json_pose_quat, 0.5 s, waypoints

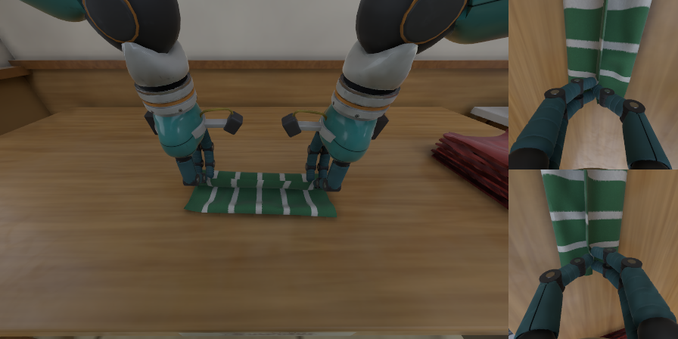R 435 -119 850, 25 1 -97, 97 -1 25, 0, tips 0 -8 145, 12 5 147, -12 3 147. L 446 98 850, 25 -1 -97, -97 3 -25, 0, tips 0 6 145, 12 -4 147, -12 -4 147. Base. Head 0 38. Camera 194 0 1058, 79 0 -62, 0 -100 0
{"right": {"position": [0.435, -0.119, 0.850], "rotation": [0.084, 0.704, 0.700, 0.091], "gripper": 0.000, "thumb": [0.000, -0.008, 0.145], "index": [0.012, 0.005, 0.147], "middle": [-0.012, 0.003, 0.147]}, "left": {"position": [0.446, 0.098, 0.850], "rotation": [0.086, -0.689, 0.714, -0.089], "gripper": 0.000, "thumb": [0.000, 0.006, 0.145], "index": [0.012, -0.004, 0.147], "middle": [-0.012, -0.004, 0.147]}, "base": [0.000, 0.000, 0.000], "head": [-0.001, 0.664]}

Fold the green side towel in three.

{"right": {"position": [0.428, -0.120, 0.838], "rotation": [0.093, 0.702, 0.699, 0.098], "thumb": [0.000, 0.018, 0.130], "index": [0.012, -0.017, 0.135], "middle": [-0.012, -0.018, 0.135]}, "left": {"position": [0.439, 0.099, 0.838], "rotation": [0.093, -0.689, 0.714, -0.090], "thumb": [0.000, -0.020, 0.129], "index": [0.012, 0.018, 0.135], "middle": [-0.012, 0.018, 0.135]}}
